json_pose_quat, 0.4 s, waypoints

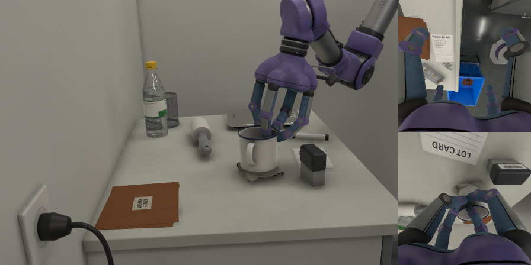R 583 -386 83, 22 -15 -96, 97 11 21, 0, tips 0 -3 175, 17 3 174, -4 13 178, -14 -4 174. L 737 258 187, 0 0 -100, 0 -100 0, 195, tips 0 110 179, 110 0 179, 0 -110 179, -110 0 179. Camera 1394 99 408, -72 -62 -32, -64 77 -6
{"right": {"position": [0.583, -0.386, 0.083], "rotation": [0.133, 0.666, 0.734, 0.020], "gripper": 0.000, "thumb": [0.000, -0.003, 0.175], "index": [0.017, 0.003, 0.174], "middle": [-0.004, 0.013, 0.178], "ring": [-0.014, -0.004, 0.174]}, "left": {"position": [0.737, 0.258, 0.187], "rotation": [0.001, 1.000, 0.000, 0.001], "gripper": 0.195, "thumb": [0.000, 0.110, 0.179], "index": [0.110, 0.000, 0.179], "middle": [0.000, -0.110, 0.179], "ring": [-0.110, 0.000, 0.179]}}

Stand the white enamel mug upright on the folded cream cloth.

{"right": {"position": [0.582, -0.389, 0.082], "rotation": [0.139, 0.642, 0.754, 0.027], "thumb": [0.000, 0.005, 0.169], "index": [0.015, 0.006, 0.173], "middle": [-0.004, -0.016, 0.157], "ring": [-0.001, 0.000, 0.166]}}
